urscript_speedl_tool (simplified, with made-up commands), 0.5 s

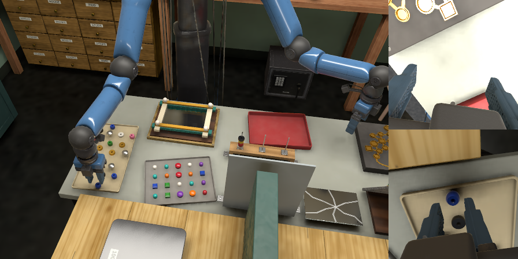R -349 1026 710, 0 100 0, -99 0 10, 30. L 627 941 911, 0 100 0, -71 0 -71, 94. Base. Camera 1078, 0 73 68, 100 0 0

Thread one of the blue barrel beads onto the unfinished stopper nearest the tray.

right: speedl(in_tool([0.000, 0.000, 0.021, 0.00, 0.00, 0.00]), a=5)
right: rq_move(172)
left: speedl(in_tool([0.000, 0.000, 0.000, 0.00, 0.00, 0.00]), a=5)
left: rq_move(0)
set_base([0.000, 0.000, 0.000])
